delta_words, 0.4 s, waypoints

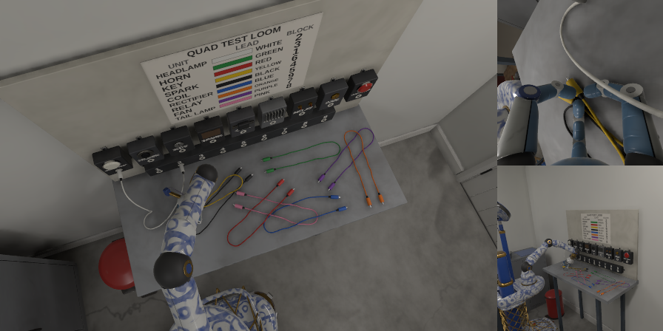R -247 1217 197, -44 77 -45, 54 63 56, 15, tips 0 -15 132, 15 6 132, -14 6 132. Base. Camera 1225, 0 95 32, 100 0 0

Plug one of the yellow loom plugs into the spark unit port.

R left 1 down 3 near 1 tipaway 0 close 9t500501500i492498500m506500501 B500500500
